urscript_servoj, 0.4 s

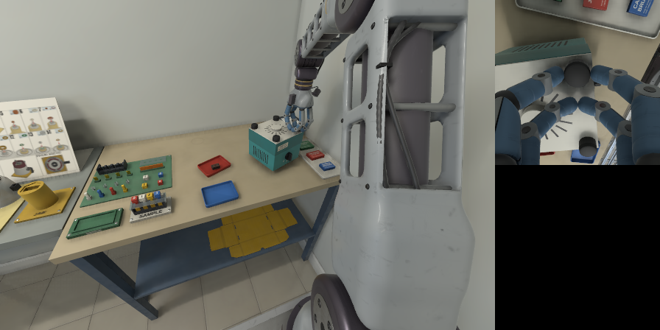R joints 22 31 83 0 65 144, 875 -233 169, 0 0 -100, -97 -23 0, 26, tips 19 -21 147, 18 21 147, -18 8 143, -18 -8 143. Torso joints 319. Base. Head -19 39. Camera 321 162 502, 74 -26 -63, -33 -94 0
servoj([0.3910, 0.5449, 1.4571, 0.0016, 1.1414, 2.5218])
rq_move(202)
set_thumb([0.019, -0.021, 0.147])
set_index([0.018, 0.021, 0.147])
set_middle([-0.018, 0.008, 0.143])
set_ring([-0.018, -0.008, 0.143])
set_torso([0.319])
set_base([0.000, 0.000, 0.0000])
set_head([-0.3342, 0.6768])

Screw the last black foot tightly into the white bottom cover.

servoj([0.4153, 0.5287, 1.4865, -0.0007, 1.1283, 1.5538])
rq_move(185)
set_thumb([0.019, -0.026, 0.147])
set_index([0.018, 0.025, 0.146])
set_middle([-0.018, 0.023, 0.146])
set_ring([-0.018, -0.022, 0.146])
